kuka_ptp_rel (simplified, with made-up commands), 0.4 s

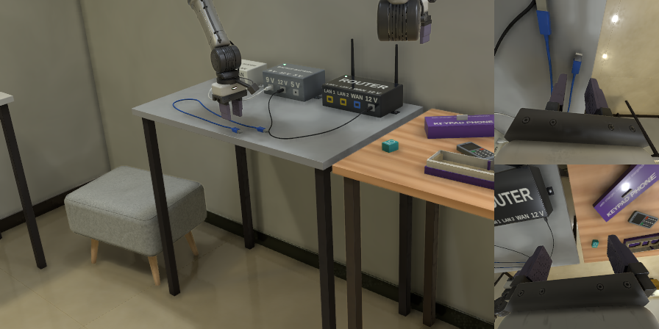R joints -12 6 -26 119 0 -105 27, 275 -115 268, 0 0 -100, 0 -100 0, 94. L joints 0 49 -104 91 -15 -43 12, -44 305 59, 0 -1 -100, -99 15 0, 33. Torso joints 701. Base. Camera -1382 -1096 741, 64 65 -40, 68 -73 -8

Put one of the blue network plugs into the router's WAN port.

R: PTP_REL {A1 -0.01, A2 0.03, A3 0.02, A4 -0.13, A5 0.01, A6 0.15, A7 -0.01}
L: PTP_REL {A1 0.49, A2 -3.20, A3 -0.67, A4 -5.91, A5 0.62, A6 2.41, A7 0.99}
SET_torso({t1 0.9})
